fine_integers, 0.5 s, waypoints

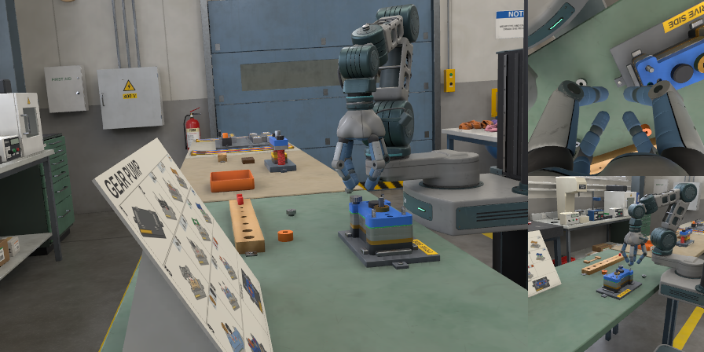R 333 139 968, 1 0 -100, 95 33 1, 38, tips 0 -29 157, 29 0 157, 0 29 157, -28 0 157. Base. Camera 657 1271 1177, -9 -98 -16, -99 10 -6
33250,13862,96802,18203,25515,36,3818,0,-2862,15727,2880,0,15725,0,2856,15737,-2812,0,15731,0,0,0

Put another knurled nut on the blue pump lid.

31185,9686,93664,9009,30082,9,3717,0,-2809,15723,2890,0,15720,0,2790,15753,-2804,0,15749,0,1,1
